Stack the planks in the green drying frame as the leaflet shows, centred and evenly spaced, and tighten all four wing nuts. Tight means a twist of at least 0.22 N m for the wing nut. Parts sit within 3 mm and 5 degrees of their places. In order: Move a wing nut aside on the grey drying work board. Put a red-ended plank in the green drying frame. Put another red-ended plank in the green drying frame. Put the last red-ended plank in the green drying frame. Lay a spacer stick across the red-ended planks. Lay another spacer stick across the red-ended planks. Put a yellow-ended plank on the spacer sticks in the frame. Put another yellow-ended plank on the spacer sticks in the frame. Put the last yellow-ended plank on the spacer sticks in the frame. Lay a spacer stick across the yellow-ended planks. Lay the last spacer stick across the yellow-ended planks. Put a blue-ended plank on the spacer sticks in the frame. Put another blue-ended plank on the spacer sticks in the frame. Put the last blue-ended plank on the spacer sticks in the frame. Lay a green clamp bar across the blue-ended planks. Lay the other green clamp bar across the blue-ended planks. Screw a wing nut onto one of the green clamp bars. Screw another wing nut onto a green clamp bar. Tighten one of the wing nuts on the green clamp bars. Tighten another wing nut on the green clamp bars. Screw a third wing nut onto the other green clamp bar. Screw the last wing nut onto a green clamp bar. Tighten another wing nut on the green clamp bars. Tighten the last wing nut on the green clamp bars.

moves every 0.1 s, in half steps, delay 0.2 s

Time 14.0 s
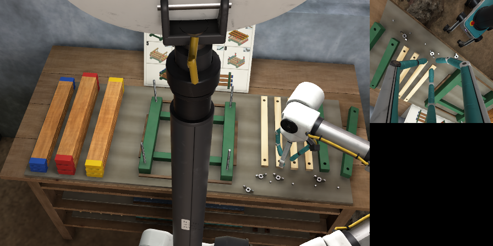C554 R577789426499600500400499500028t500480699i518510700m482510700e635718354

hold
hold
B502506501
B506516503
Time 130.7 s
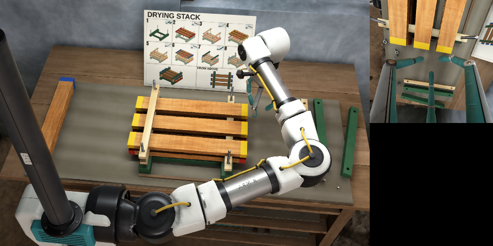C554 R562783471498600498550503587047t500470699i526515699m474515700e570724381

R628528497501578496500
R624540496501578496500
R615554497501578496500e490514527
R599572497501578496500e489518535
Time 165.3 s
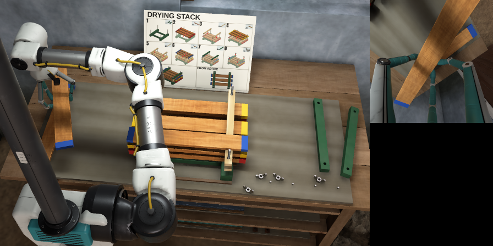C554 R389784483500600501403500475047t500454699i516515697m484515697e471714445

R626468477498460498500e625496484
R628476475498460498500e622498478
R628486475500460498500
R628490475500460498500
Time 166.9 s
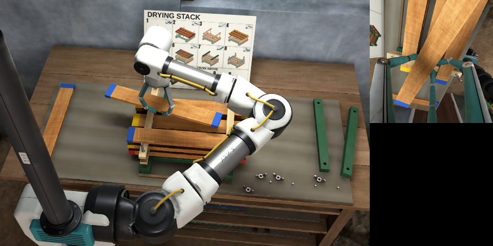C554 R481778467498600500469500405047t500454699i516515697m484515697e551719413

R579538482500474498500
R556542489500484498500e530522454
R529538492e516514474
R511530495
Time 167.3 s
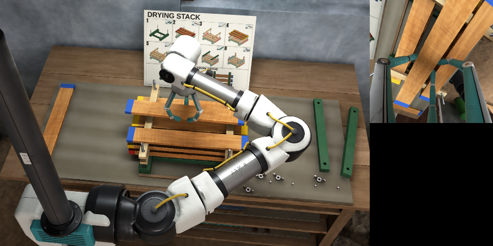C554 R498784464499600500488500401047t500454699i516515697m484515697e562725400

R500516498
R498506498
hold
hold
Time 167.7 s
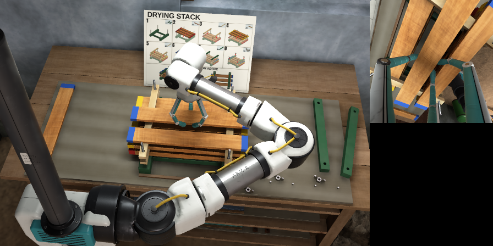C554 R501789463499600500490500401047t500454699i516515697m484515697e564727397

hold
Rt500542490i501473495m500473495
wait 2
Rt500541491i478482490m522482490
hold
R494496499
Rt500537491i486477491m514477491
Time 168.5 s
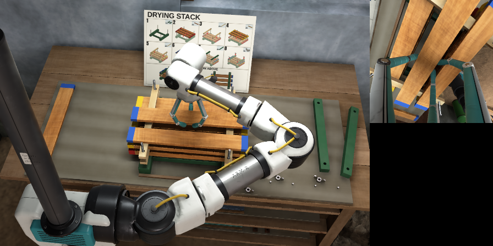C554 R501790463499600500490500401046t500455699i514517696m486517696e564727397

Rt500534493i493481495m507481495
Rt500532493i496483496m504483496
Rt500530494i497485497m502485497
Rt500529495i499485498m501485498
Rt500528495i499485498m501485498
R498502498504500501500t500527495
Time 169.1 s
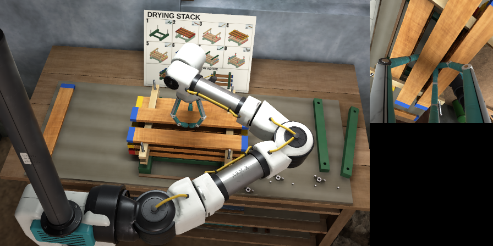C554 R501790463499600500490500401042t500456699i507518694m493518694e564727397

R499508496506500501500i499485498m501485498
R499514496506502501500
R499514496506502501500
R498512498
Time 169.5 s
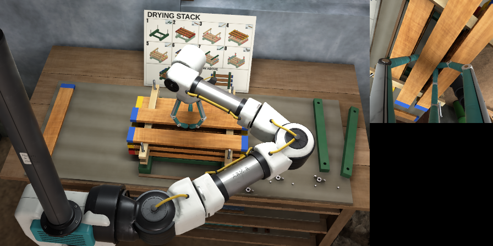C554 R501791463499600502490502401042t500456699i507518695m493518695e564728396

R498508498t500526496i500486498m500486498
hold
hold
Rt500519497i498493498m502493498
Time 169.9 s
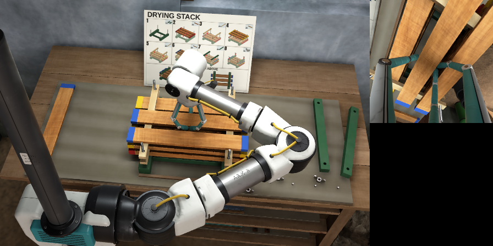C554 R501793463499600504489504401042t500457699i507518695m493518695e565729395

R496498499t500506500i500496500m500497500
Rt500499500i501500500m499500500
R496494497t500498500
R498484498i502500500m498500500
R494472499t500498500i503500501m497500501
R469460504t500495500i510502502m490502502
R438458508t500489500i526508503m474508503
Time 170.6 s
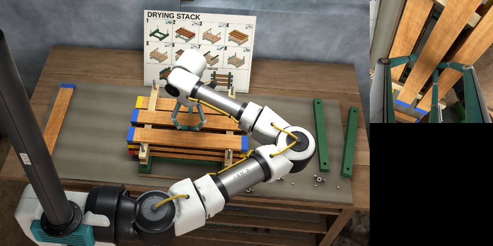C554 R501793463499600504489504401046t500454699i508520695m492520695e565729395

R405466514t500486500i532508503m468508503e456480569
R383474517t500485500i529507502m471507502e445480581
R370484519t500492500e434480588
R366488518500502500500t500498500i508501501m492501501e426486589
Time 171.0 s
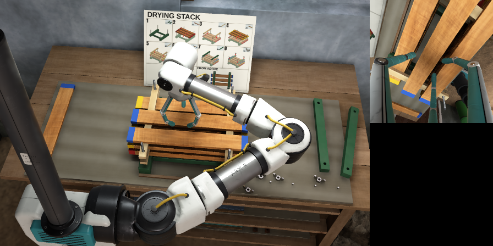C554 R493786465499600504489504401080t500443699i532526698m468526698e561726402

R368492519500516500500t500503500e418484586
R368494519500532500500t500504500e414488581
R368494519500546500500t500504500e405484578
R366496518500552500500t500504500e404488572
